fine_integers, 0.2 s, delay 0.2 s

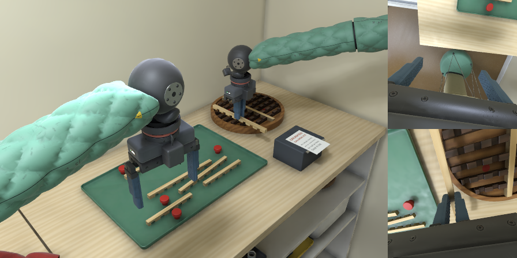R 880 -341 87, 0 0 -100, 10 -99 0, 11. L 507 181 297, 0 0 -100, 0 -100 0, 110. Camera 32 442 769, 69 -48 -54, -59 -81 -4
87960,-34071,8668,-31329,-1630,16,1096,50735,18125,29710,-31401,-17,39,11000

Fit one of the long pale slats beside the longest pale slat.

93721,-44126,8679,-31382,-1806,-67,0,50686,18087,29731,-31402,-14,20,11000
